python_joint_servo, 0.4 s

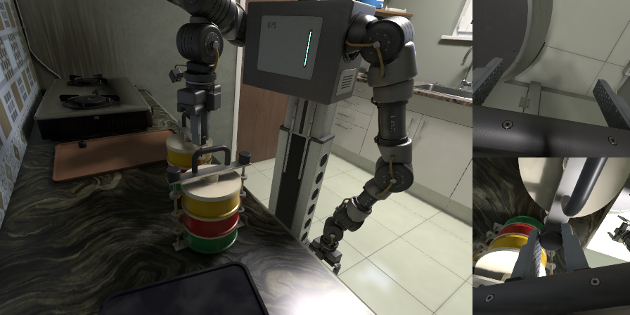R joints 109 -7 -109 85 -70 21 74, 499 37 1045, 0 0 -100, -95 -32 0, 25. L joints -9 23 -73 51 8 -25 59, 72 275 424, 9 0 -100, 21 98 2, 110. Torso joints 793. Base. Camera 844 480 1287, -65 -60 -47, -70 71 6
right.servo_j([1.903, -0.125, -1.908, 1.486, -1.221, 0.359, 1.290])
right.gripper.move(0.025)
left.servo_j([-0.154, 0.401, -1.280, 0.887, 0.139, -0.429, 1.028])
left.gripper.move(0.110)
torso.move(0.793)
base.move(0.000, 0.000, 0.000)

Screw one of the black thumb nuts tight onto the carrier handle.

right.servo_j([1.894, -0.123, -1.897, 1.480, -1.235, 0.353, 2.191])
right.gripper.move(0.023)
left.servo_j([-0.153, 0.400, -1.280, 0.883, 0.138, -0.427, 1.028])
